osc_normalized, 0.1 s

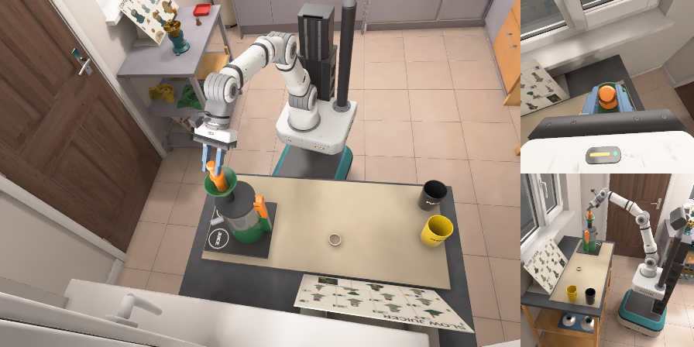R 710 -21 437, 66 -2 -75, -4 -100 -1, 29. Camera 1062 407 1153, -44 -34 -83, -39 91 -16

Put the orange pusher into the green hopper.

[0.000, -0.001, -0.039, 0.000, 0.000, 0.000, 1.00]
